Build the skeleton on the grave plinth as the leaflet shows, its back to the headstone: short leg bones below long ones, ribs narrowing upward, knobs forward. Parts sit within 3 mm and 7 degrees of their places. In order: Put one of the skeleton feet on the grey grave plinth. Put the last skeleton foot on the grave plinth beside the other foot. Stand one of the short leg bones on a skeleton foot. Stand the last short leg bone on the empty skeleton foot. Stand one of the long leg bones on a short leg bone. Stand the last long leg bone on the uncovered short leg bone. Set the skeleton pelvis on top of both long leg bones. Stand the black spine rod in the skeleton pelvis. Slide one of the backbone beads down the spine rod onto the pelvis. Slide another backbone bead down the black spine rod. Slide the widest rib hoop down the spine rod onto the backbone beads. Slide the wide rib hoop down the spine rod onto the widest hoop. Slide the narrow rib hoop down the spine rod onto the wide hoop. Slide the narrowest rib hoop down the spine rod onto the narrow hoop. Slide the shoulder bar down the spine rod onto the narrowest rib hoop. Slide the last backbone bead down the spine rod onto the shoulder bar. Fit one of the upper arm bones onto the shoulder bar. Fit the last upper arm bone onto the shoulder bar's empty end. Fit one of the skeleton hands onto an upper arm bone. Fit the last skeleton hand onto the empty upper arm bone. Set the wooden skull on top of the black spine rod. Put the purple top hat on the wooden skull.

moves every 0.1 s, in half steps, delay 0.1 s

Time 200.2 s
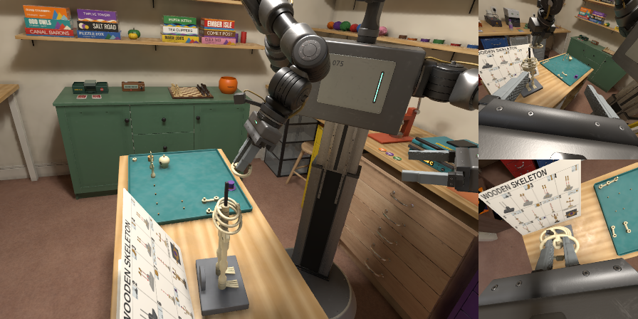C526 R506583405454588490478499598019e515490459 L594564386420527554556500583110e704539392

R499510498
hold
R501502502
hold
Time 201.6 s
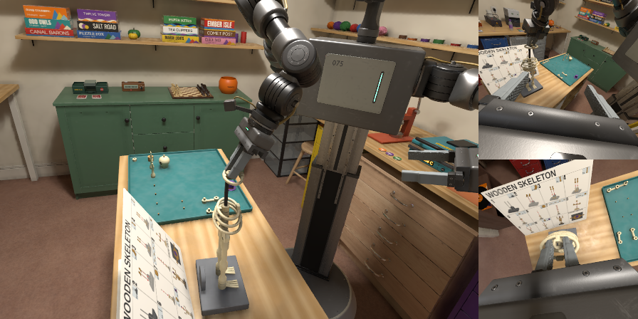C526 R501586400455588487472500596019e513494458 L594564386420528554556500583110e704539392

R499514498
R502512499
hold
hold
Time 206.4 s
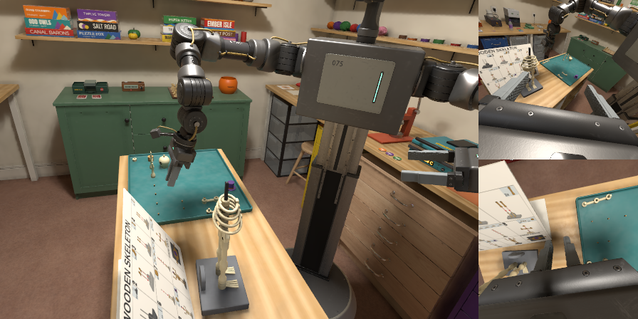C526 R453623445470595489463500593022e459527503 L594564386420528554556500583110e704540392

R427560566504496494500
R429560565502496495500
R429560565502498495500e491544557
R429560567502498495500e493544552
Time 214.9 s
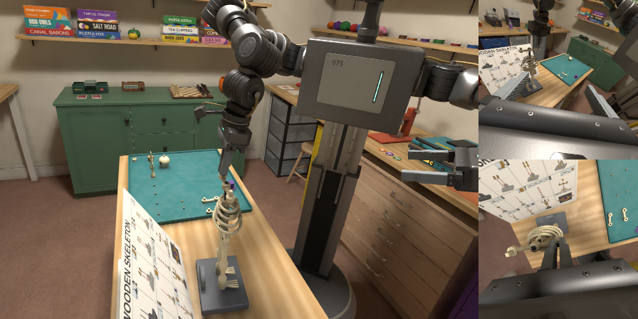C526 R497592411483599496477500597007e491500469 L594564386420528554556500583110e704539392

R502534499
R500522500
R501508502
hold
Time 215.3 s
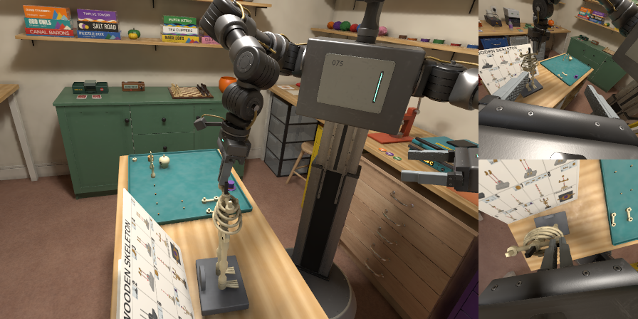C526 R497598411483599496477500597007e490505467 L594564386420528554556500583110e704539392

hold
hold
R500500500500502500510
R500500500500502500508
R500500500500500500500
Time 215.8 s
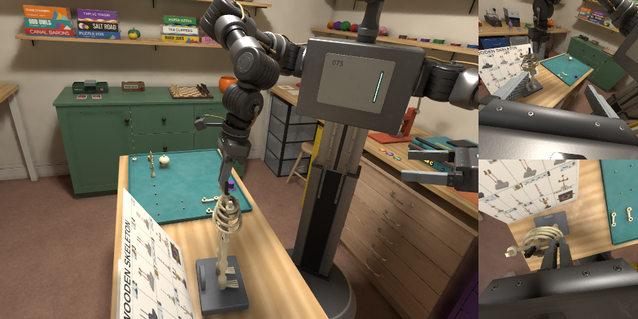C526 R497599411483599496478500597007e490505467 L594564386420528554556500583110e704539392

hold
R500496500
R499478503
R495460509
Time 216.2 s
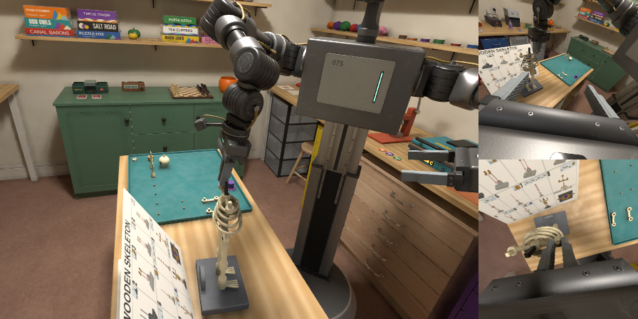C526 R497598411483599496478500598015e490505467 L594564386420528554556500583110e704539392

R472472535501502502500e478472534
R447496563500504504500
R432518583500506504500
R429528587499504503520
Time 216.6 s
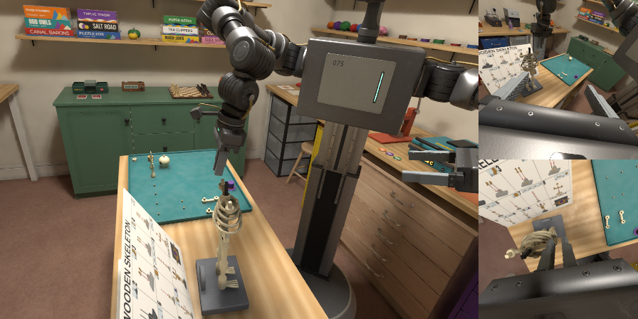C526 R492594418482598496479500598015e486500473 L595564386420527554556500583110e704539392

R429532587500504504500
R430530584498506505500e444512571
R433528585498506505500e450512573
R434528587500504504500e448526579
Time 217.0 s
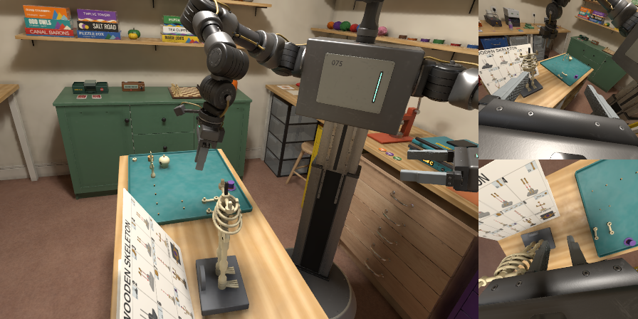C526 R477600436479598496483500598035e472503488 L594564386420528554556500583110e704539392

R432528588500504504500e448540583
R430528589500506504500e452538588
R430528589500506504500
R433526590501506506500
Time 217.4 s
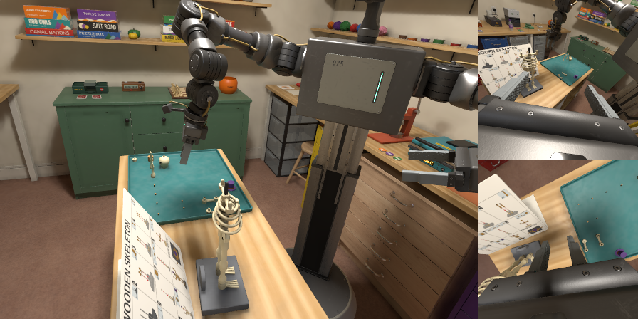C526 R463606454475597496486501599035e462509506 L594564386420527554556500583110e704539392

R436526591501508506500e468544595
R437522590500508504500
R436524592500508504500
R436522591499506507500
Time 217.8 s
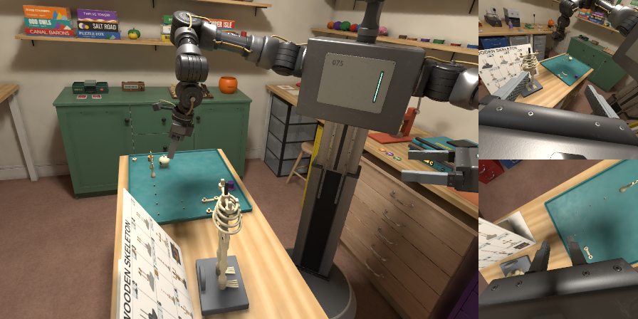C526 R449611472472596498491500600035e455517526 L594564386420527554556500583110e704539392

R436522592501506506500
R437522594501508506500e501550600
R437520594501508506500
R440520595501508506500
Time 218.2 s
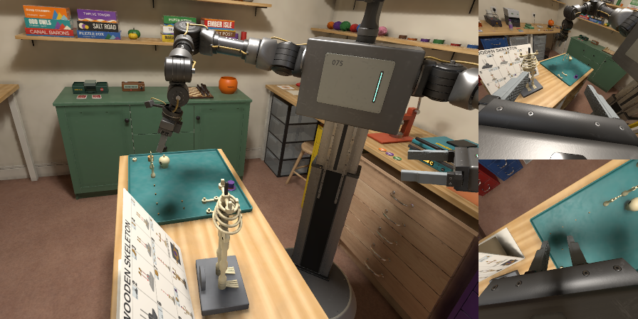C526 R436616491468595499496500600035e454526547 L594564386420528554556500583110e704539392

R439518593498508505500
R440520595500510504500
R440518595501510506500
R440518595501510506500
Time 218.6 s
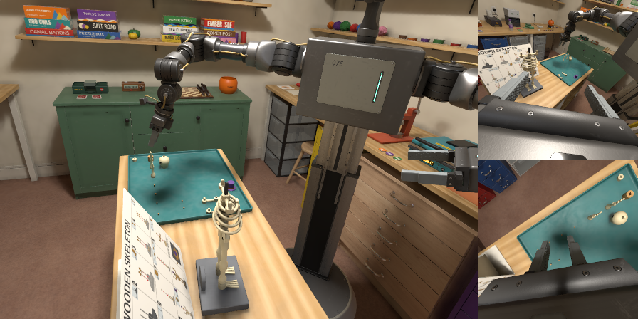C526 R423620511465594500502500600035e458535566 L594564386420528554556500583110e704539392

R440518595501508506500
R440518595501508506500
R441518597501508506500
R440516595501510506500
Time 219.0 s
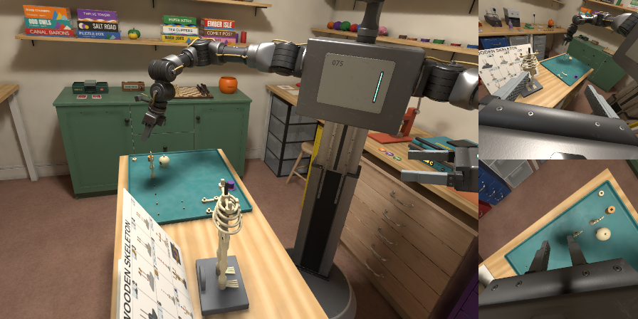C526 R411624531462592503508500600035e464541580 L594564386420528554556500583110e704539392

R441516593501510506500
R439518593501508506500
R440518595501508506500
R440516595501508506500
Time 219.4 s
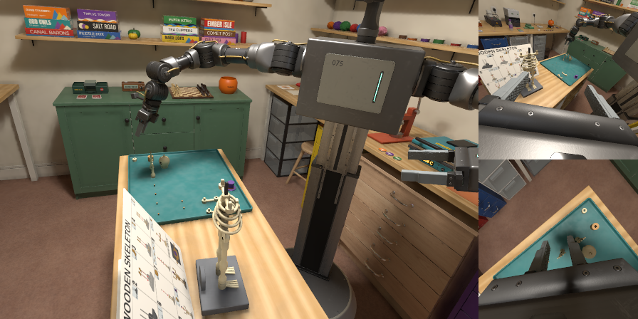C526 R398628551459591506515500599035e468543587 L594564386420528554556500583110e704539392

R440518595501508506500
R442520590501508506500
R450526578501508506500
R459532560501506506500
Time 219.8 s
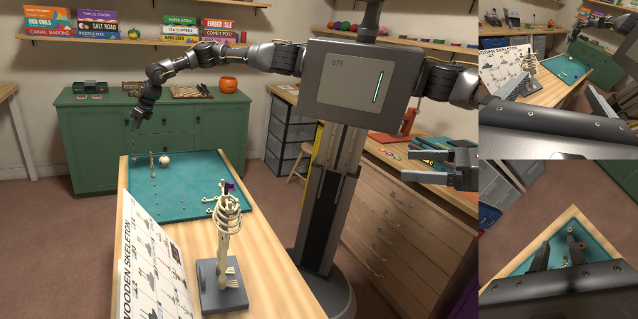C526 R386632571456589509520500598035e468543586 L594564386420528554556500583110e704539392

R474534536502504504500e474490457
R489530514e477490460
R498520501
hold
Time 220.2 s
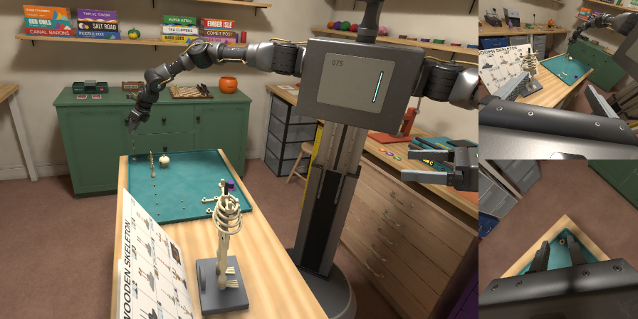C526 R380638580454588511523500597035e463541579 L594564386420528554556500583110e704539392

hold
hold
R500500500
R500504500 L500504500
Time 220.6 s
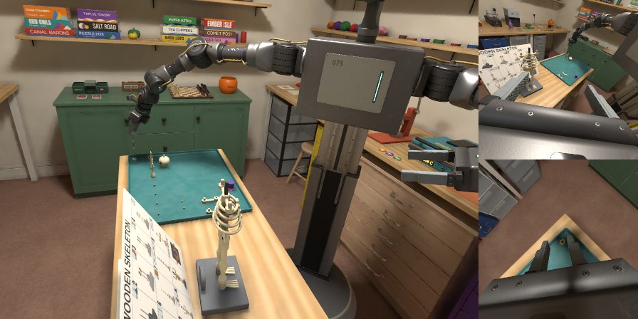C526 R380639580454588511524500597035e463541578 L594564386420528554556500583110e704539392

R500514500e500514500 L500514500e500518500
R500528500e501530502 L500528500e500534500
R500542500e500544500 L500542500e500546500
R499552498e497546493 L500552500e500548500
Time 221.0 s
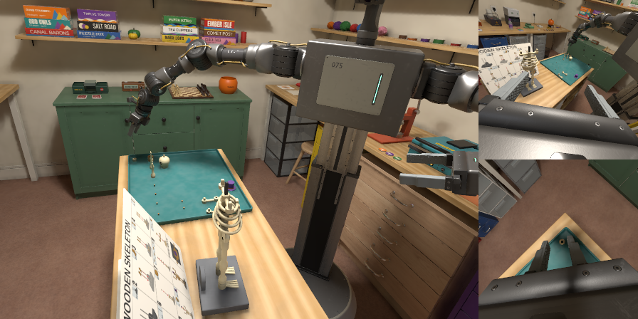C526 R380642580454588511524500597035e463544577 L594567386420528554556499583110e704543392

R499556498e496548491 L500556500e500550500
R500552500e498548495 L500552500e500550500
R500548500e499546498 L502548499e500548500
R500546500e499546498 L502548499e500546500
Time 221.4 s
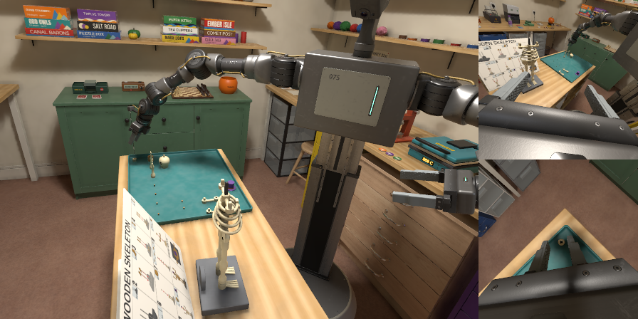C526 R380653580454588511524500597035e462554576 L594578386420528554556500583110e704553392

R500544500e500546500 L500546500e500546500
R500544500e501546502 L500542500e500544500
R500546500e501548502 L500546500e500548500
R500540500e503546507 L500540500e500546500
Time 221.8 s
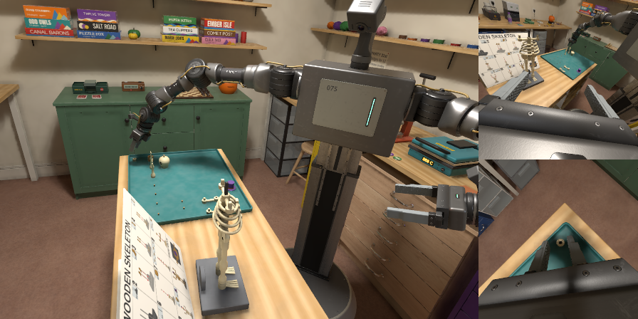C526 R380663580454588511524500597035e462563576 L594588386420528554556500583110e704563392

R500528500e506540513 L500528500e500538500
Re504522509 L500512500
hold
R503500501
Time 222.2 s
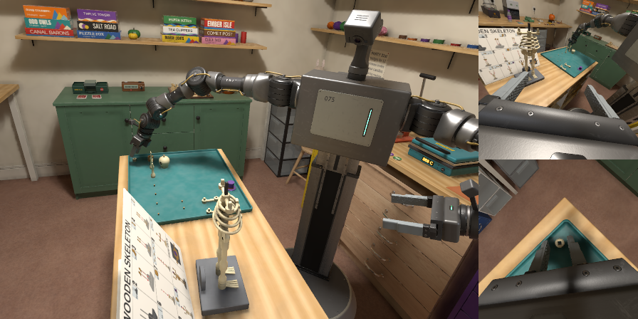C526 R380669580454588511524500597035e463571578 L594594386420528554556499583110e704570392

hold
R500502500
hold
R500506500500498500500
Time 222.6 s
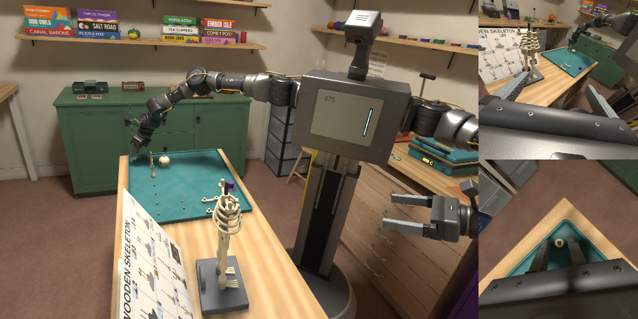C526 R380669580454588511524500597035e463571578 L594594386420528554556500583110e704570392

R500516500500494500500
R502526499500492500500
R502530499
R501528502
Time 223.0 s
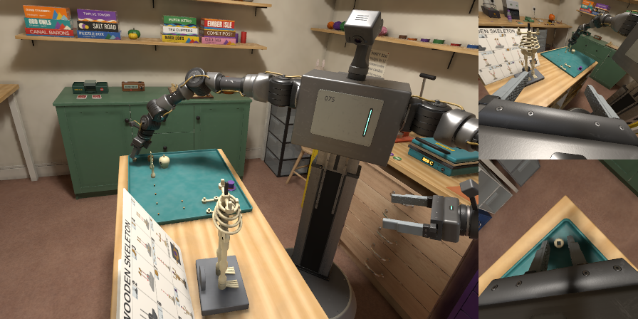C526 R380672580454588510520500598035e462572575 L594594386420528554556500583110e704570392

R500522500498498501500
R503514501
L503500501
R500500500
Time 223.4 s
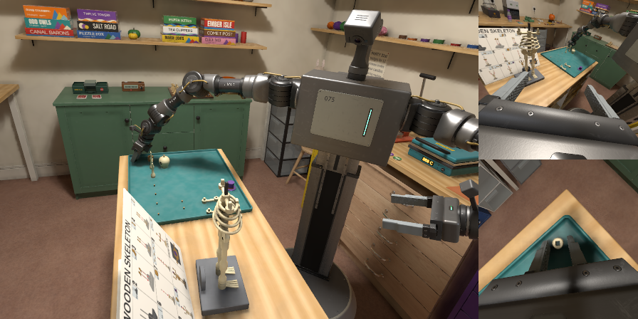C526 R380677580454588508519500598035e460573571 L594594386420528554556500583110e704570392

hold
R500500500500500500475
hold
hold
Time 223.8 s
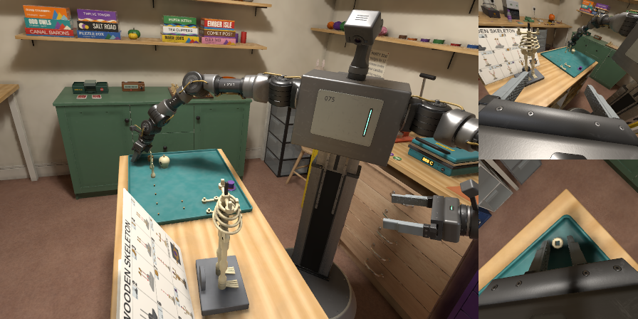C526 R380677580454588508519501598035e460573571 L594594386420528554556500583110e704570392

hold
hold
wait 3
R500496500 L500496500
R500488500e500490500 L500486500e500488500
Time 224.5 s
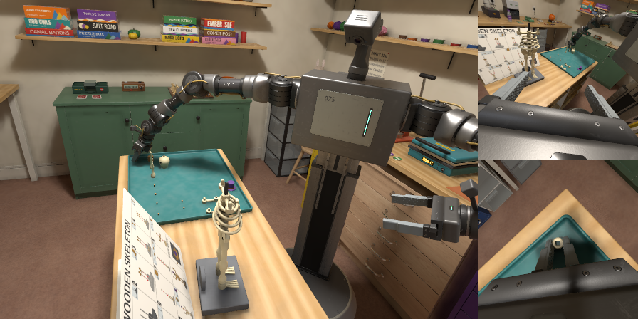C526 R380677580454588508519501598020e460573571 L594594386420528554556500583110e704570392

R500474500e499476498 L500472500e500472500
R500458500e501460502 L500458500e500460500
R500446500e505454511 L501450502e500456500
R502450499e503454507 L501452502e500456500
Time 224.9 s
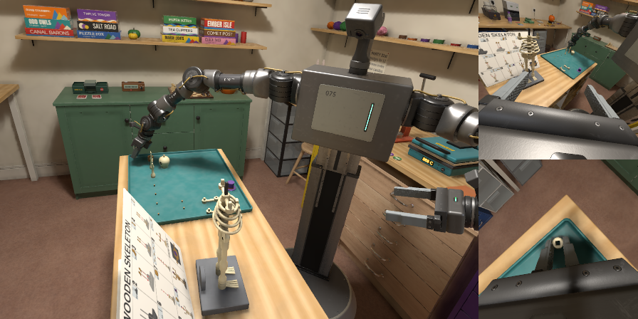C526 R380671580454588508519501598020e460569572 L594587386420528554556500583110e704565392

R502454499e501456502 L502454499e500454500
R501458497e499458498 L502458499e500456500
R500456500e500456500 L499456498e500456500
R501454502e500454500 L500454500e500456500
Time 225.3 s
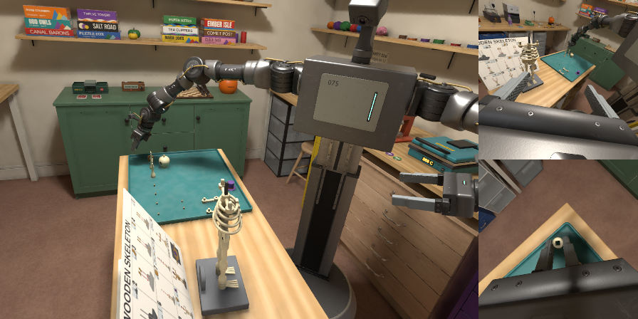C526 R380661580454588508519501598020e461559573 L594578386420528554556500583110e704556392

R500454500e499454498 L500454500e500454500
R500454500e499456498 L501454502e500454500
R500456500e499456498 L500456500e500454500
R500462500e497460493 L500464500e500458500
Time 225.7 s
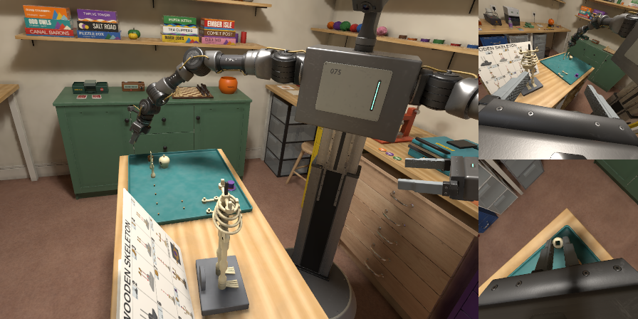C526 R380651580454588508519501598020e461550573 L594568386420528554556500583110e704546392

R502476499e496472486 L500478500e500470500
Re495488494
hold
hold
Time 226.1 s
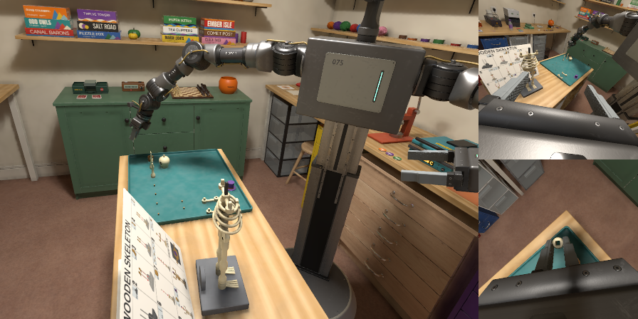C526 R381647580454588508519501598020e460543571 L594564386420528554556500583110e704540392

hold
hold
R503476497502500499500
R509454485
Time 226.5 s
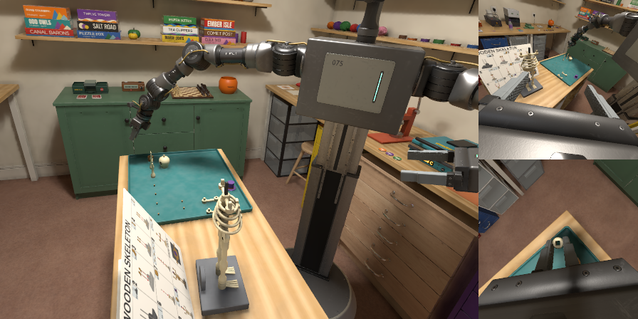C526 R380647580454588509519500598020e460544571 L594564386420528554556500583110e704540392

R522448453499498498500
R536456420500494500500
R544464399500492500500
R546474394500492500500
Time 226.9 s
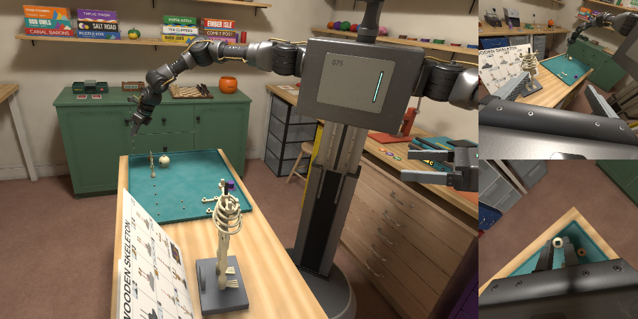C526 R386637568453588508517500599020e464539581 L594564387420528554556500583110e704540392

R547480391499492498500
R547482391499492498500
R547480391500492500500
R550480392500492500500
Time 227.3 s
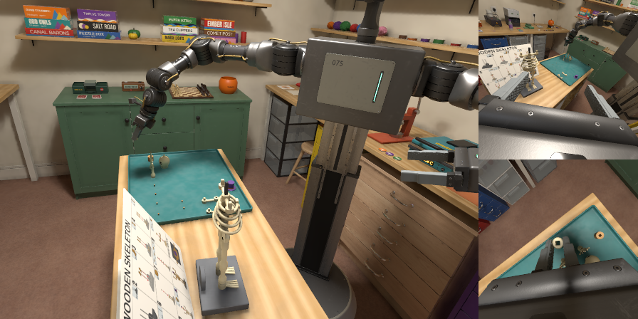C526 R395632546453588505511500599020e465538582 L594564386420528554556500583110e704540392

R550480392500492500500
R548480393501494497500
R548480393501494497500
R548480393500492500500
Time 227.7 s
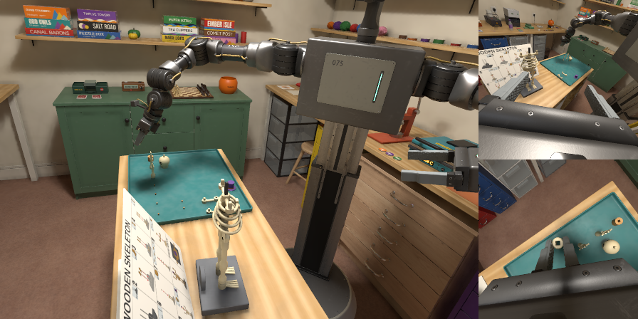C526 R406628524453588503506500600020e461538574 L594564386420528554556500583110e704540392

R548480393500492500500
R549480395500492500500
R550480392500492500500
R549480395500492500500
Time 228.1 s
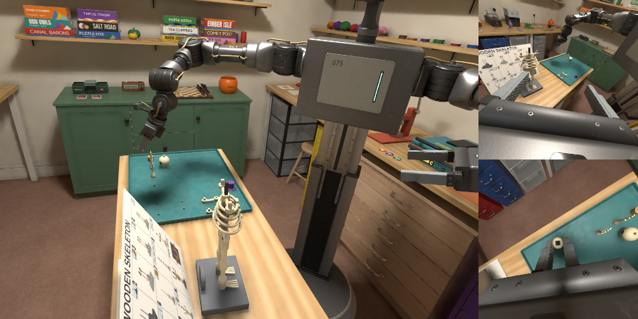C526 R416624502453588500500500600020e456538560 L594564386420528554556500583110e704540392

R548480393500494500500e484490402
R549480395502494499500e490486395
R553478393502492499500e497474392 Le502496499
R556478396499492498500e503462389
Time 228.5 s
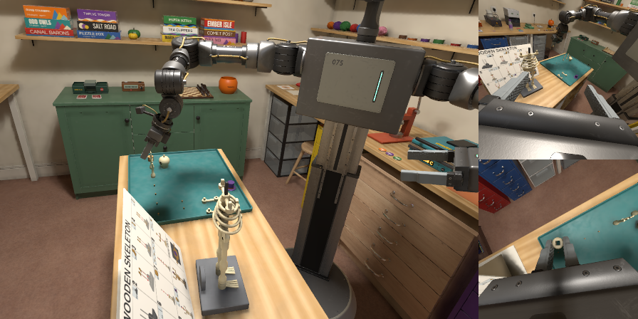C526 R426620480453588498495500600020e453537540 L594564386420528554556500583110e704540392

R556474400500492500500e513448387
R558470401500492500500e519448392
R562468404500492500500e526458396
R565468407500492500500e534456399
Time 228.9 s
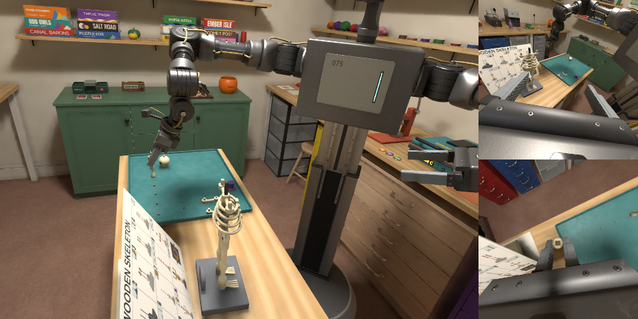C526 R438614459453588495489500599020e455527517 L594564386420528554556500583110e704539392

R569468410500492500500e540456403
R571466413500492500500e548450406
R575462418501492497500e551454413
R579460418499490498500e557452417
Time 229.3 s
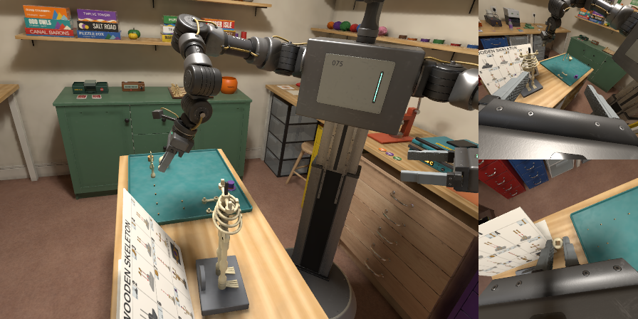C526 R452607440454588492483500599020e463518497 L594564386420528554556500583110e704540392

R583458425500490500500e560454424
R584456429500490500500e563460430
R587454434500492500500e566456437
R588454438500492500500e572452441
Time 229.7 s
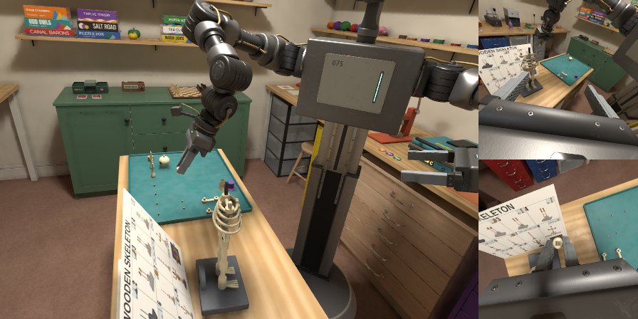C526 R469599425455588489477500597019e476509481 L594564386420528554556500583110e704540392

R592452441500490500500e574456445
R593452443500490500500e579456451
R591452444500492500500e585454455
R588454443500492500500e582464458
